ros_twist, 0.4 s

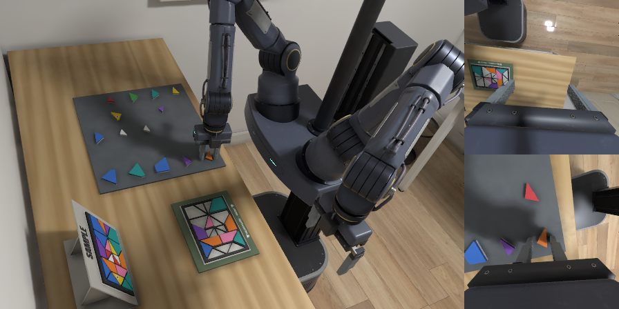R 347 -57 22, 0 0 -100, -98 19 0, 34. L 330 461 273, 0 0 -100, 0 100 0, 110. Base. Camera 824 749 1000, -40 -57 -71, -89 42 16

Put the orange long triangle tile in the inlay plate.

right_twist: {linear: {x: 0.000, y: 0.001, z: 0.001}, angular: {x: 0.00, y: 0.00, z: -0.02}}
right_gripper: {position: 0.012}
left_twist: {linear: {x: 0.000, y: 0.000, z: 0.000}, angular: {x: 0.00, y: 0.00, z: 0.00}}
left_gripper: {position: 0.110}
cmd_vel: {linear: {x: 0.000, y: 0.000}, angular: {z: 0.000}}
